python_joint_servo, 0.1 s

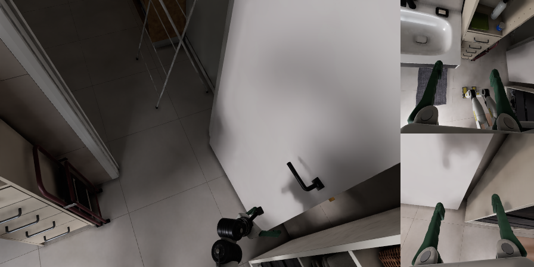R joints 0 34 35 95 12 -73 -141, 238 -890 777, -8 -74 -67, -91 -22 35, 123. L joints 72 127 3 143 -52 37 -25, 375 381 1258, 53 -22 -82, -14 -98 17, 124. Torso joints 419. Camera 190 -509 1934, 42 -22 -88, -39 -92 5
right.servo_j([0.004, 0.599, 0.616, 1.654, 0.208, -1.268, -2.463])
right.gripper.move(0.123)
left.servo_j([1.251, 2.219, 0.055, 2.503, -0.903, 0.639, -0.443])
left.gripper.move(0.124)
torso.move(0.419)

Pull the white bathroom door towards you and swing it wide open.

finish()
